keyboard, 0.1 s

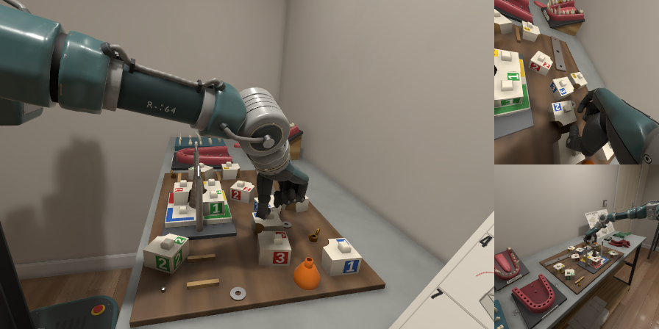R 62 255 437, -1 100 0, 56 0 83, 14, tips 17 27 107, 17 68 108, 7 43 74, -10 40 65, -22 40 59. Camera 1151, 2 34 94, 100 -5 0

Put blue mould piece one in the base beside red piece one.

> d16 f2 s10 e6 little 0 -1 1
